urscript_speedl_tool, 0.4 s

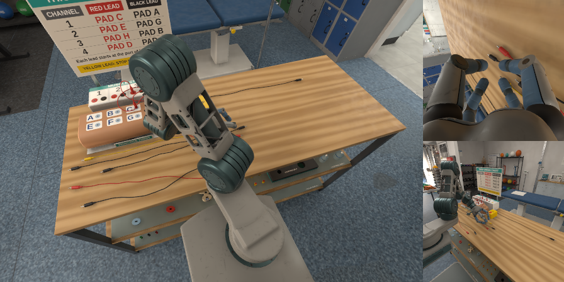R 67 643 509, 70 61 38, -72 56 41, 36, tips 0 -28 157, 27 0 157, 0 27 158, -27 0 157. Base. Head -18 56. Camera 1527, 0 83 56, 100 0 0

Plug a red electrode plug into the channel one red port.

speedl(in_tool([0.009, 0.008, 0.013, 0.00, 0.00, 0.00]), a=5)
rq_move(198)
set_thumb([0.000, 0.000, 0.000])
set_index([0.000, 0.000, 0.000])
set_middle([0.000, 0.000, 0.000])
set_ring([0.000, 0.000, 0.000])
set_base([0.000, 0.000, 0.000])
set_head([0.00, 0.00])
